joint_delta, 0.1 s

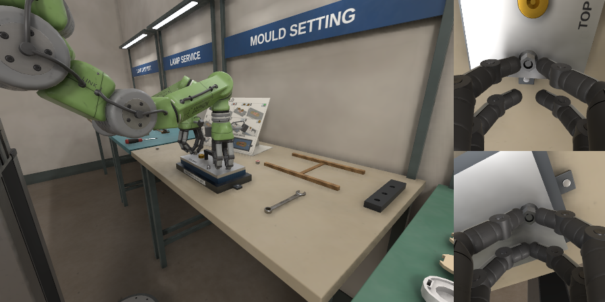R joints -15 -20 63 62 132 132 -102, 456 -97 71, 0 0 -100, -37 -93 0, 8, tips 18 -12 146, 18 12 145, -18 5 143, -18 -6 143. L joints -9 1 20 94 114 155 125, 467 140 73, 0 0 -100, -100 -5 0, 13, tips 18 14 146, 18 -15 146, -18 -15 147, -18 15 147. Torso joints 772. Base. Camera 62 -655 325, 57 77 -29, 80 -60 -3

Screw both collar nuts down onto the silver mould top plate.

R489536447531479524779492t500512495i500484493m500490495r500510496 L499500501499499502501497t500499500i500502500m500502500r500497500 B500500500
